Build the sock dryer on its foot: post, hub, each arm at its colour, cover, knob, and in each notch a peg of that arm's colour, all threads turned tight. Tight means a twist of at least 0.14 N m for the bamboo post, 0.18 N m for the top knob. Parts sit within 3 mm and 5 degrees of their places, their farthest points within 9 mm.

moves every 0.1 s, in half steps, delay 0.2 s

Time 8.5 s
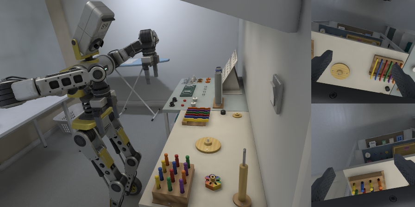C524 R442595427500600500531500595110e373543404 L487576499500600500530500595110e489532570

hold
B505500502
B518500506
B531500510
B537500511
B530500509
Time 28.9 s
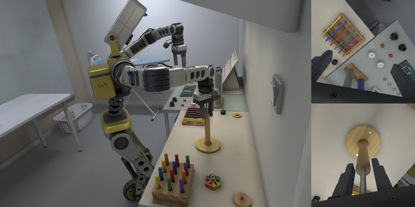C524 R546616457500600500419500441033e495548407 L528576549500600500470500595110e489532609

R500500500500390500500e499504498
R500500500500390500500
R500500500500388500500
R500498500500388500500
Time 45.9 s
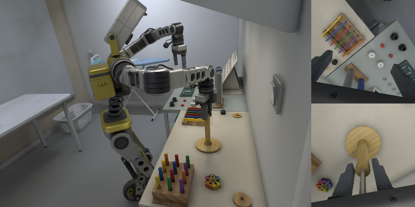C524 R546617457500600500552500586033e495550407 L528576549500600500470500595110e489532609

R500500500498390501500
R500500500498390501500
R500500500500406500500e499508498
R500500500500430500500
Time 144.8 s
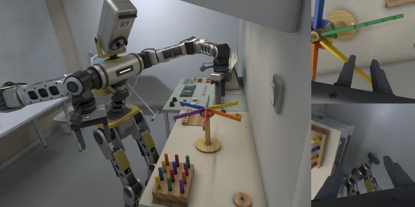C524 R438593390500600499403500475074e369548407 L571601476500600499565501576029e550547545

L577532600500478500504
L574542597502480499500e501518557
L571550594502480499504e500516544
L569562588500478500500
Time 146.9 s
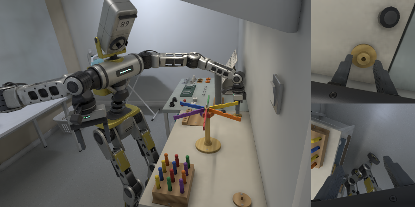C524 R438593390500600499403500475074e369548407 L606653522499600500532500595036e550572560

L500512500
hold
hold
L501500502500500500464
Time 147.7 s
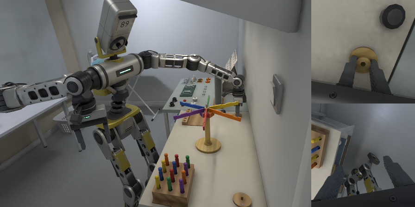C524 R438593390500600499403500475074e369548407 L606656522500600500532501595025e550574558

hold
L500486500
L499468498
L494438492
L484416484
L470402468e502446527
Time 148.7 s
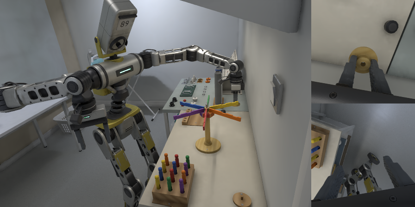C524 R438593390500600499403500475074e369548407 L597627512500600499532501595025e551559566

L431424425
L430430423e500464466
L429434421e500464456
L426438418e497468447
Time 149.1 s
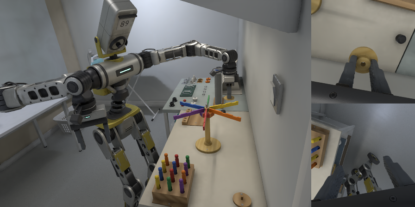C524 R438593390500600499403500475074e369548407 L583610496500600500532500595025e551552561

L425442417e495470441
L424446415e491470434
L422452414
L419458414
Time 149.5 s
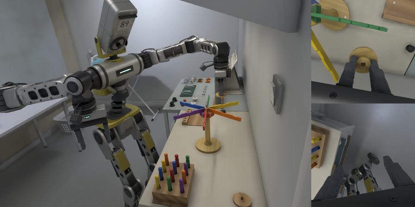C524 R439593390500600499403500475074e369548407 L566598478500600500532500595025e550545549

L424468415
L435482429
L451498445e480490449
L471512469
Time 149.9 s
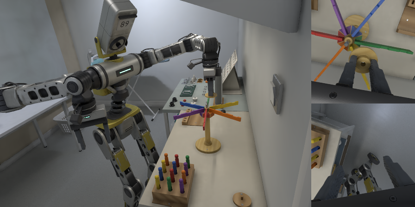C524 R438593390500600499403500475074e369548407 L550591461500600500532500595025e545541533

L490520488
L499516498
L500506500
hold
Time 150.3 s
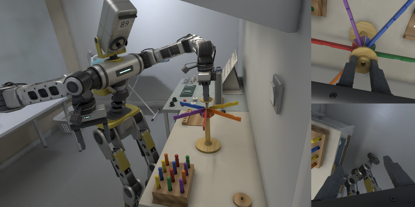C524 R439593390500600499403500475074e369548407 L546594457500600500532500595025e544542529

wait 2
L500504500
L500506500
L501508502
L501510502
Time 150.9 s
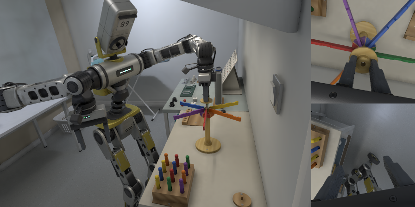C524 R438593390500600499403500475074e369548407 L546594457500600500532500595025e544542529

L500510500
L502510499
L502508499
L500508500
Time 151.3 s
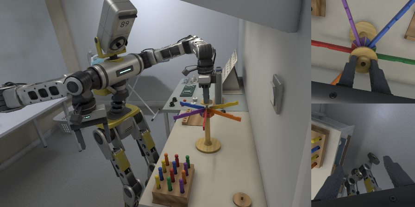C524 R438593390500600499403500475074e369548407 L546596457500600500532500595025e545543529

hold
hold
hold
hold
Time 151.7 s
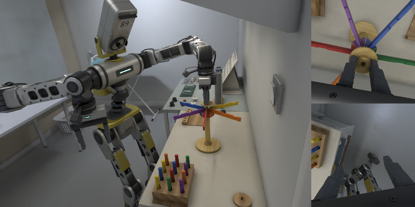C524 R439593390500600499403500475074e369548407 L546598457500600500532500595025e545544529

L499500498
hold
L499502498
L500504500
L500504500
hold
L500504500
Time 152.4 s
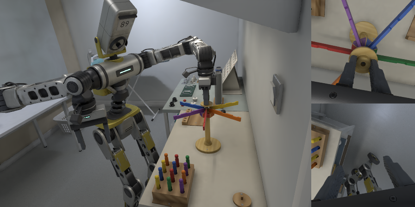C524 R439593390500600499403500475074e369548407 L546598457500600500532500595025e545544529

L500506500
L500506500
L500508500
L500510500
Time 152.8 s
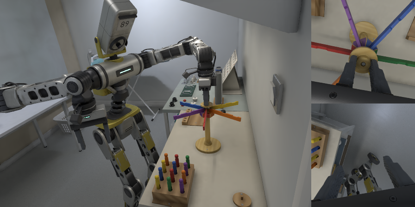C524 R439593390500600499403500475074e369548407 L546599457500600500532500595025e545544529

L500510500
L500508500
L500508500
L500508500
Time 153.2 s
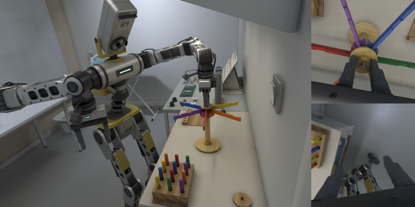C524 R439593390500600499403500475074e369548407 L546601457500600500532500595025e545545529

L500506500
hold
hold
L500502500500500500513
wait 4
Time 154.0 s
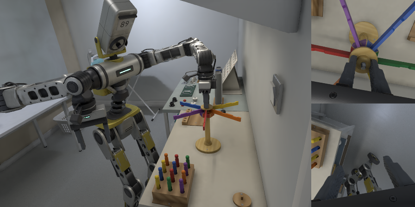C524 R438593390500600499403500475074e369548407 L546602457500600499532501595025e545546529

hold
hold
hold
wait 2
L500486500
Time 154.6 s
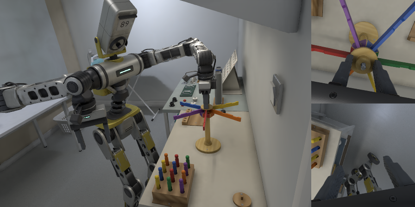C524 R438593390500600499403500475074e369548407 L546602457500600500532500595038e545546529

L501470502
L504458507
L510454518500498500503
L525470545500494500500e510482543
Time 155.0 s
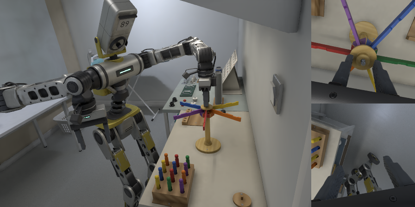C524 R438593390500600499403500475074e369548407 L546597457500600499532500595038e545544530

L539492574500488500500e519492573
L551514595500480500500e522506591
L558528603501474502504e519516597
L559540604501470502500e513522596
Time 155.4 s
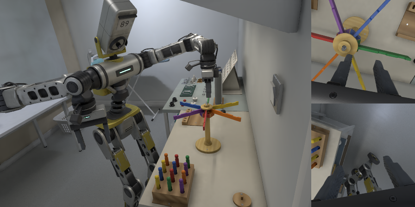C524 R438593390500600499403500475074e369548407 L554594471500600499523501597041e548542544

L556548604500468500500e506526594
L555554603502468499500e499530589
L554558601503468500504e495532580
L553562597500468500500e489528577
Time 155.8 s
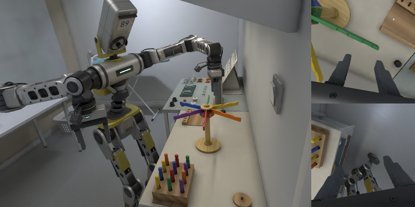C524 R438593390500600499403500475074e369548407 L567604494500600500500500600045e550548565

L553564594500470500500
L552570592500470500500
L549574589500468500503
L547580586500470500500
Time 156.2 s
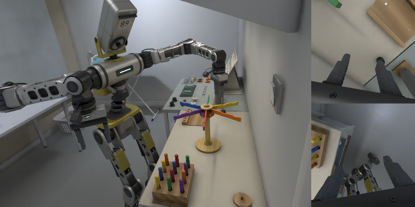C524 R438593390500600499403500475074e369548407 L578618515500600500477500597049e547554580

L543586579500472500500
L534590563502480499500
L525586542502488499500e500518500
L512564521
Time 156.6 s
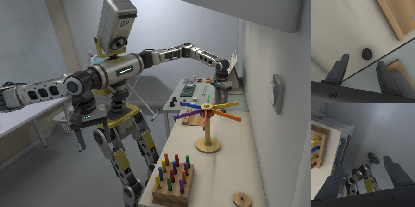C524 R439593390500600499403500475074e369548407 L587637532500600500458500591052e545561586

L505540506499498498503
L500520500
L499506498500500500500
hold
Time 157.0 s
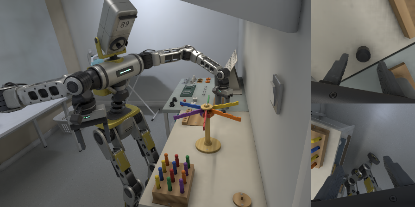C524 R438593390500600499403500475074e369548407 L589647535500600500455501589055e545563585

hold
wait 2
L500512500500500500496
L500524500500500500491
L500532500
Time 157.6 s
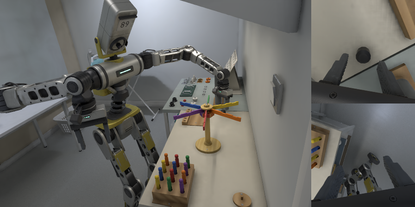C524 R438593390500600499403500475074e369548407 L589647534500600500455500590053e546564584

L500534500500500500497
L500530500
L500524500
L500512500
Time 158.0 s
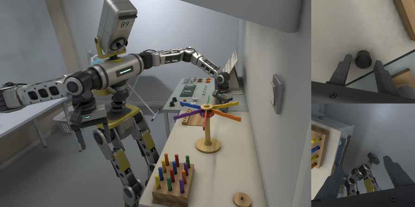C524 R438593390500600499403500475074e369548407 L589654534500600500455500589043e546566582

hold
L500500500
L500500500500500500460
L500500500500500500460
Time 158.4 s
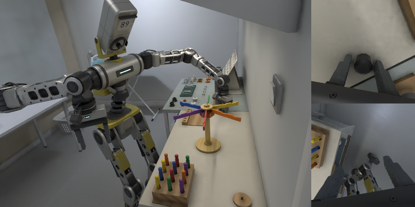C524 R438593390500600499403500475074e369548407 L589656534500600500455500590043e546567582

L500500500500500500469
hold
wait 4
L500486500
L500470500
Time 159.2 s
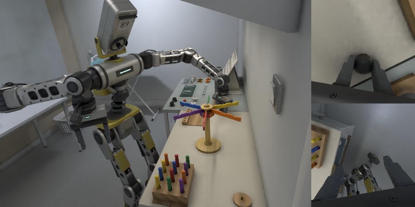C524 R438593390500600499403500475074e369548407 L589656534500600500455500590031e546567582

L499442498
L496418493
L490398482e496464517
L484390472e495462510
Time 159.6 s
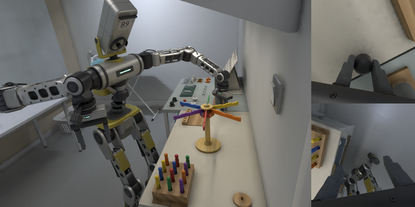C524 R439593390500600499403500475074e369548407 L588645534500600500455501590031e545563585

L476392460e498468501
L471398446e506472485
L465406433e511470470
L460416424e513470460
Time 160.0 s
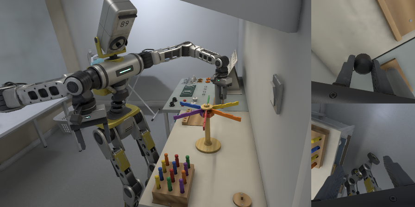C524 R438593390500600499403500475074e369548407 L584621525500600500455500590031e545556585

L453426417e516470447
L451436411e515470440
L449444405e513470432
L446452402e511472423
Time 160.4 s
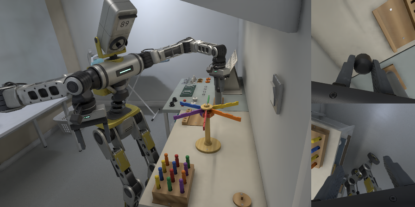C524 R439593390500600499403500475074e369548407 L574605507500600500455500590031e548549575

L445460400e507476418
L445468397e502476412
L444474396e495478407
L444478396e488480405
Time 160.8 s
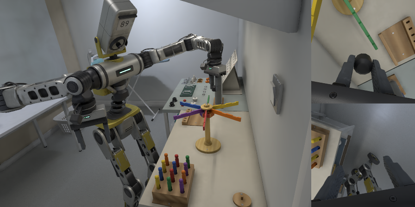C524 R439593390500600499403500475074e369548407 L562596486500600500455500590031e550543557

L445486400
L450492406
L458500425
L472506448
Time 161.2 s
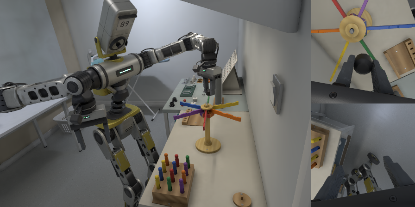C524 R438593390500600499403500475074e369548407 L550592464500600500455500590031e546540536

L485512473
L495514491
hold
hold
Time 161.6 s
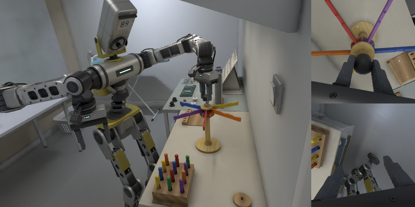C524 R439593390500600499403500475074e369548407 L546594457500600500455500590031e544542529

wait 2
L500504500
L502508499
L502510499
L500510500
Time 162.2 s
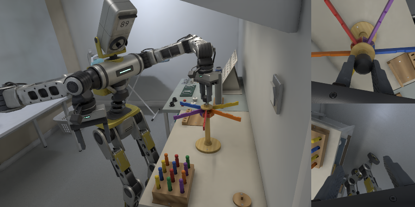C524 R438593390500600499403500475074e369548407 L546595457500600500455500590031e544542529

L500510500
L501508502
L500508500
L500508500
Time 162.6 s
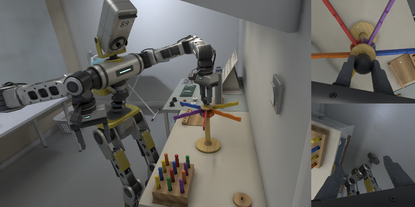C524 R438593390500600499403500475074e369548407 L546597457500600500455500590031e545543529

hold
hold
L500504500500524500500
L500504500500550500500e500500500
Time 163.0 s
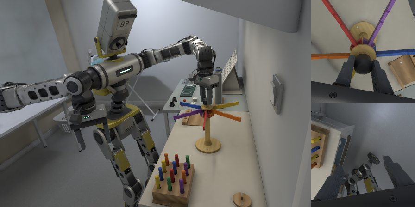C524 R438593390500600499403500475074e369548407 L546598457500600500455500590031e545543529

L500504500500578500500
L500504500500600500500
L500504500500610500500e503510500
L500504500500612500500
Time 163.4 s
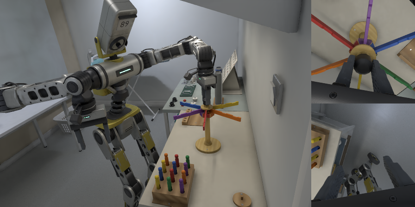C524 R438593390500600499403500475074e369548407 L546598457500600500507500600031e545545529

L500504500500612500500
L500504500500612500500e501506502
L500504500500614500500
L500504500502614499500
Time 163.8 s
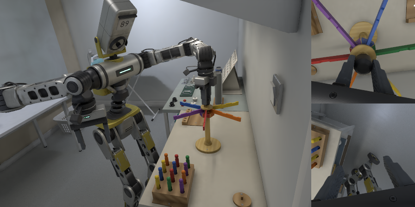C524 R438593390500600499403500475074e369548407 L546598457500600500578500562031e545546529

L500504500500612500500e501506502
L500504500500612500500
L500504500499614498500
L500504500499614498500e503508503
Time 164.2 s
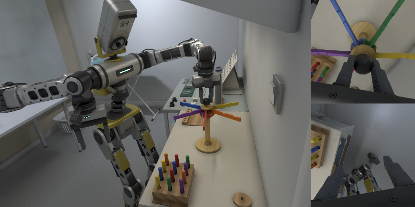C524 R438593390500600499403500475074e369548407 L546598457500600500599500484031e545547529

L500504500499612498500
L500504500500612497500
L500504500499612498500e502506499
L500504500500614500500
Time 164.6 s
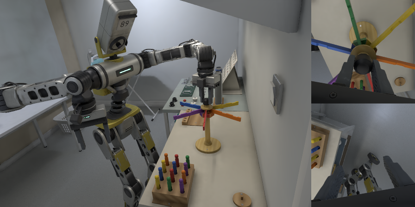C524 R438593390500600499403500475074e369548407 L546598457500600500554500416031e546549529

L500506500500614500500e500500500
L500506500499612498500
L500506500499612498500
L500506500500614500500
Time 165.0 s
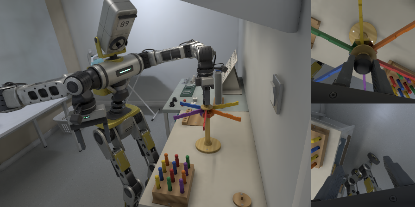C524 R438593390500600499403500475074e369548407 L546598457500600500475500403031e546549529

L500506500500614500500e501504502
L500506500500608500500
L500506500500588500500
L500504500500566500500
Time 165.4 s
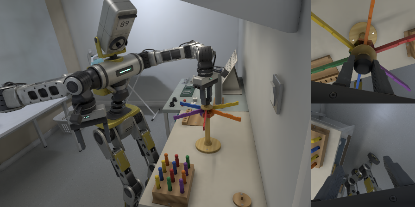C524 R438593390500600499403500475074e369548407 L546598457500600500412500453031e546550528

L500504500500536500500
L500504500500514500500
hold
hold
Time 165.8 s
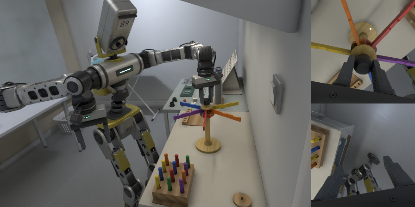C524 R438593390500600499403500475074e369548407 L546598457500600500402500482031e546551528

L500500500
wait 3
L500500500500500500510
L500500500500500500508
hold
hold
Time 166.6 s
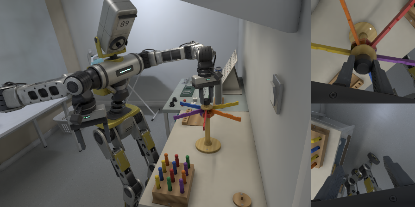C524 R438593390500600499403500475074e369548407 L546598457500600500402500482041e546551528

L500500500500498500500
L500502500500480500500
L500504500500458500500
L500504500500430500500
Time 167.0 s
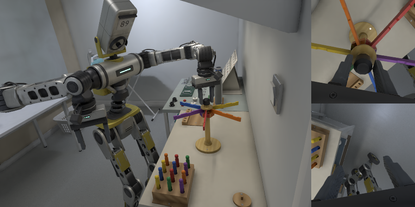C524 R438593390500600499403500475074e369548407 L546598457500600500402500480039e546551528

L500502500500404500500e500496503
L500500500500392500500
L500500500500390500500
L500500500500390500500e500496503
